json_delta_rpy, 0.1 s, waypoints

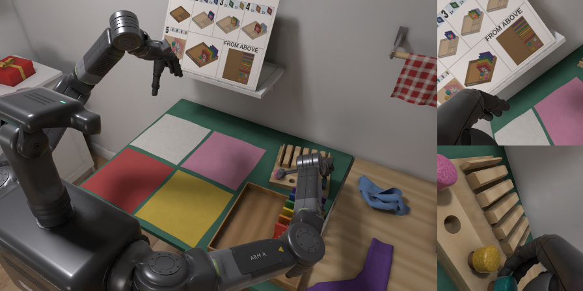R 708 -354 49, 17 -41 -90, 93 37 0, 23, tips 14 27 125, 24 65 126, 6 64 125, -10 40 60, -21 40 54. L 514 116 423, 0 0 -100, -100 0 0, 96, tips 15 12 123, 21 -106 124, 4 -106 125, -13 -107 122, -28 -104 102. Base. Camera -153 -475 956, 63 40 -67, 51 -86 -3

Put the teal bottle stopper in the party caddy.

{"right": {"position": {"x": -0.3, "y": 0.3, "z": 8.6}, "rotation": {"roll": -0.5, "pitch": 0.1, "yaw": 0.0}, "grip": 0.09, "thumb": {"thumb_x": 1.4, "thumb_y": 11.4, "thumb_z": -3.0}, "index": {"index_x": -1.0, "index_y": -6.4, "index_z": -1.6}, "middle": {"middle_x": 0.0, "middle_y": -4.5, "middle_z": -1.6}, "ring": {"ring_x": 0.0, "ring_y": 1.0, "ring_z": -2.5}, "little": {"little_x": -0.1, "little_y": 1.0, "little_z": -2.3}}, "left": {"position": {"x": 0.1, "y": -0.4, "z": -0.1}, "rotation": {"roll": -0.1, "pitch": 0.1, "yaw": 0.0}}, "base": {"forward": 0.3, "left": 0.0, "turn_left": 0.0}}
